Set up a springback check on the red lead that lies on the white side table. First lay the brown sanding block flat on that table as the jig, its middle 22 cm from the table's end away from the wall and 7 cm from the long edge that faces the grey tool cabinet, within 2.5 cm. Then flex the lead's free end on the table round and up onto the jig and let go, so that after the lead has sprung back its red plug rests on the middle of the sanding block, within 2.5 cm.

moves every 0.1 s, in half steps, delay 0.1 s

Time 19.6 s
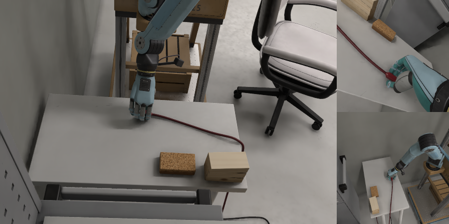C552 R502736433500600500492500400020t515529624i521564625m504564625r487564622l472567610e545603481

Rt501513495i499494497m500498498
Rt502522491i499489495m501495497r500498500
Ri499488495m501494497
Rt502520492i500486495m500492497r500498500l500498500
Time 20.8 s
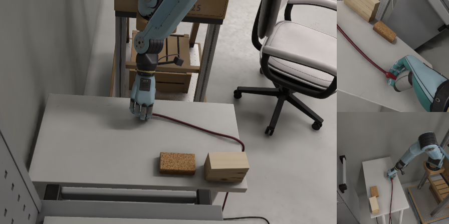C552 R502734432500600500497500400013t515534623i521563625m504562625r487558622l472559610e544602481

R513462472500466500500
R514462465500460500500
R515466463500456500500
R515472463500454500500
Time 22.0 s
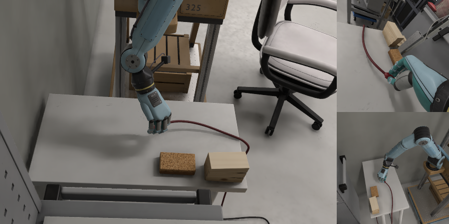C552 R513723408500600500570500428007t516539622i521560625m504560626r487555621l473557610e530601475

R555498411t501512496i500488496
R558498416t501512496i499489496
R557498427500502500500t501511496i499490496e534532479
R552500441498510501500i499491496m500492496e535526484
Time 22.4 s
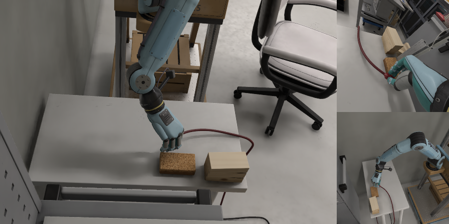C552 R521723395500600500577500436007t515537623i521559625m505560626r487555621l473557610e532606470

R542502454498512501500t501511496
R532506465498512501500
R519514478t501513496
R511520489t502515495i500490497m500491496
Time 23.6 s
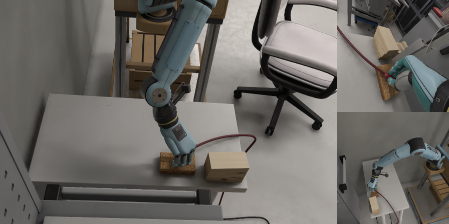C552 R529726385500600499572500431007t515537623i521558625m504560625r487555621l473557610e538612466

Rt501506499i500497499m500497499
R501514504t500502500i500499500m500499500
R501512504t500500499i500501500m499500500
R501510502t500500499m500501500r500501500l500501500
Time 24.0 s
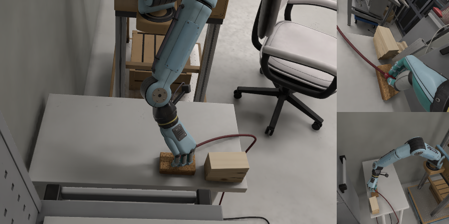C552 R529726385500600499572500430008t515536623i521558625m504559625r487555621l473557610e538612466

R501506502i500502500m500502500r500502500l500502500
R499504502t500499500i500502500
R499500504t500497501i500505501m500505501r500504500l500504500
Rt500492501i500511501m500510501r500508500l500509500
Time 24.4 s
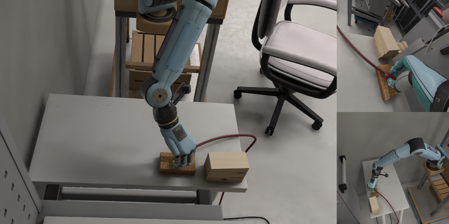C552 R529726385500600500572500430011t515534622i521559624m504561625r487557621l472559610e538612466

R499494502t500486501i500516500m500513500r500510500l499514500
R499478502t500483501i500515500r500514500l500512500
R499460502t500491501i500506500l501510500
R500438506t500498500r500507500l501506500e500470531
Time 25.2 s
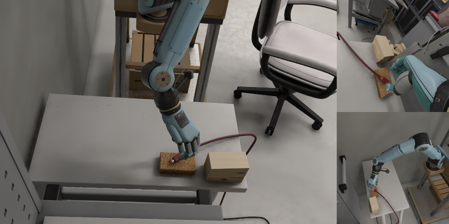C552 R529712389500600500572500431041t515519624i521575625m504575625r487575621l473577610e537605474

R498424563
R499442552
R500458539
R500474523
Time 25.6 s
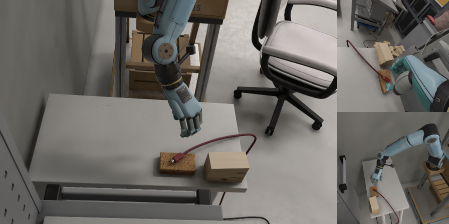C552 R529699398500600499572500430041t515519624i521575625m504575625r487575621l473577610e534594487

hold
R499494504
hold
hold
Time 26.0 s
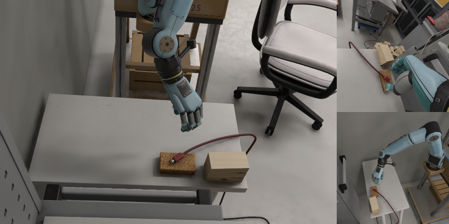C552 R529697400500600500572500431041t515519624i521575625m504575625r487575621l473577610e533592491

hold
hold
hold
hold
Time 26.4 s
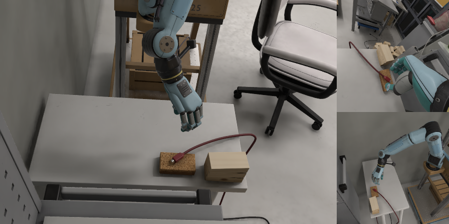C552 R529697400500600500572500431041t515519624i521575625m504575625r487575621l473577610e533592491

hold
hold
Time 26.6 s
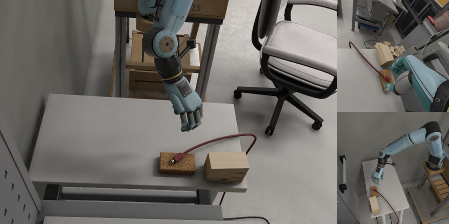C552 R529697400500600500572500431041t515519624i521575625m504575625r487575621l473577610e533592491

hold
hold
hold
hold
hold
R501498502
done
